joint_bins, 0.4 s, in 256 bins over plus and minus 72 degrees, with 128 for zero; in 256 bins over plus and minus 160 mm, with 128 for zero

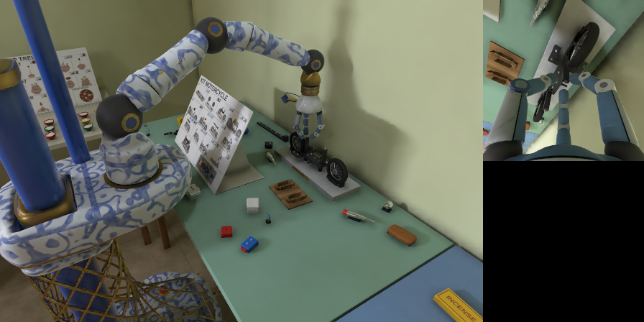R joints -17 59 -39 65 34 66 -19, 654 -31 130, 0 -3 -100, 100 -3 0, 24, tips 0 -20 147, 17 10 146, -17 11 147. Torso joints 574. Base. Camera -29 -804 674, 40 74 -54, 87 -49 -3

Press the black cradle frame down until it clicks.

130 128 128 127 128 128 127 24 128 133 128 124 126 128 132 126 128 128 128 128 128
